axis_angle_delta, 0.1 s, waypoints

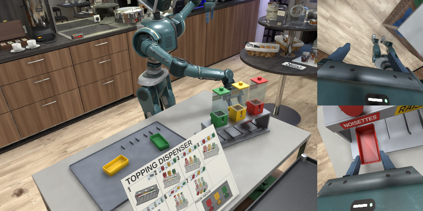R 629 -271 60, 44 -40 -80, -66 -75 1, 55. L 301 291 430, 0 0 -100, 0 -100 0, 110. Base. Camera 783 -1552 831, -39 77 -50, 90 42 -6

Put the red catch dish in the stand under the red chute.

right position: 0.9 -1.0 -0.2; rotation: 0.19 -0.98 0.06 0.4; gripper: 5.1
left position: 0.0 0.0 0.0
base: 0.0 0.0 0.0
